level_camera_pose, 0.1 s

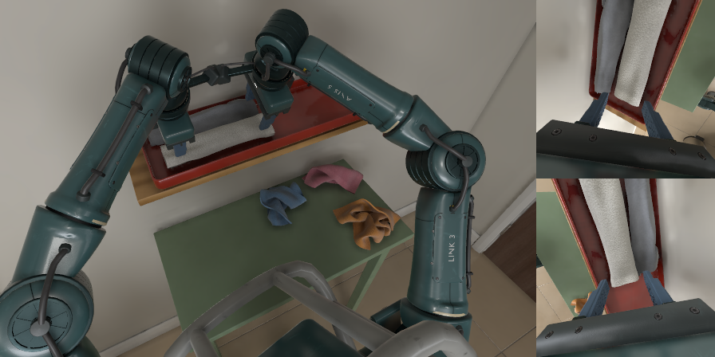R -25 385 533, -21 88 42, -40 -47 79, 60. L -183 384 455, -21 88 42, 40 47 -79, 60. Base. Camera 836, -1 75 67, 100 1 0
R494596383479588542460453579060 L454596364479588542540547421060 B500500500

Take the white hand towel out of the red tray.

R494597383479588542460453579060
